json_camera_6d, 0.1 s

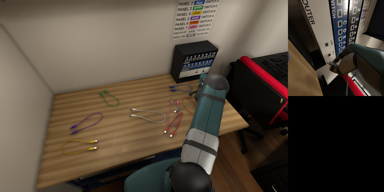R 468 -138 1032, 57 -16 81, -5 -99 -16, 2, tips 15 34 124, 16 57 126, 7 45 63. Base. Head -15 49. Camera 1562, 0 -66 -75
{"arm": {"position": [0.468, -0.138, 1.032], "rotation": [-0.820, -0.054, 0.570, -0.049, -0.985, -0.163], "gripper": 0.002, "thumb": [0.015, 0.034, 0.124], "index": [0.016, 0.057, 0.126], "middle": [0.007, 0.045, 0.063]}, "base": [0.000, 0.000, 0.000], "head": [-0.259, 0.850]}

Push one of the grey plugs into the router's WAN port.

{"arm": {"position": [0.465, -0.108, 1.026], "rotation": [-0.843, -0.049, 0.536, 0.009, -0.997, -0.078], "gripper": 0.000, "thumb": [0.016, 0.046, 0.121], "index": [0.018, 0.045, 0.122], "middle": [0.007, 0.045, 0.063]}, "base": [0.000, 0.000, 0.000], "head": [-0.258, 0.850]}
